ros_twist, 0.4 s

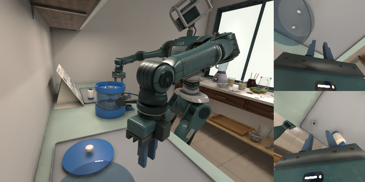R 478 -271 111, 0 0 -100, 94 -35 0, 42. L 482 614 152, 0 0 -100, -82 -57 0, 25. Base. Camera 580 873 407, -22 -93 -28, -98 21 6

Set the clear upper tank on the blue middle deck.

right_twist: {linear: {x: 0.000, y: 0.000, z: 0.000}, angular: {x: 0.00, y: 0.00, z: 0.00}}
right_gripper: {position: 0.042}
left_twist: {linear: {x: 0.000, y: 0.000, z: 0.000}, angular: {x: 0.00, y: 0.00, z: 0.00}}
left_gripper: {position: 0.025}
cmd_vel: {linear: {x: -0.004, y: 0.094}, angular: {z: -0.203}}
